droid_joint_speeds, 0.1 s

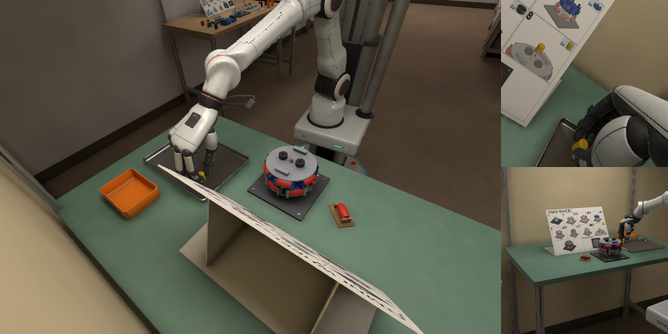R joints 18 18 91 3 35 -25, 739 -167 50, 9 -1 -100, 98 -16 9, 9, tips 21 51 176, 34 80 177, 9 82 177, -15 61 79, -31 59 72. Torso joints 299. Camera 1068 231 555, -59 -40 -71, -52 85 -5

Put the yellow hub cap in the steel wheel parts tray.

[0.00, 0.03, 0.10, 0.09, -0.18, 0.03, 1.00, 0.000, 0.000, 0.000, 0.000, 0.000, 0.000, 0.000, 0.000, 0.000, 0.000, 0.000, 0.000, 0.000, 0.000, 0.000, 0.000]
